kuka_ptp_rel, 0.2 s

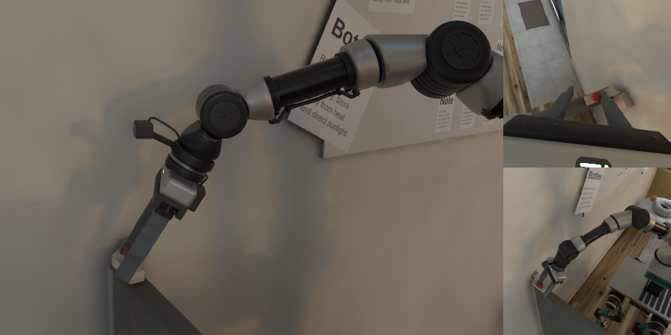R joints -38 57 28 58 -27 41 4, 496 623 1040, 25 43 -87, 87 -49 1, 65. Torso joints 260. Camera -159 917 1392, 75 -61 -27, -62 -79 5

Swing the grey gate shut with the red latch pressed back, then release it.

PTP_REL {A1 0.49, A2 -1.32, A3 0.32, A4 0.68, A5 0.39, A6 0.69, A7 -0.22}
GRIP(73.9)
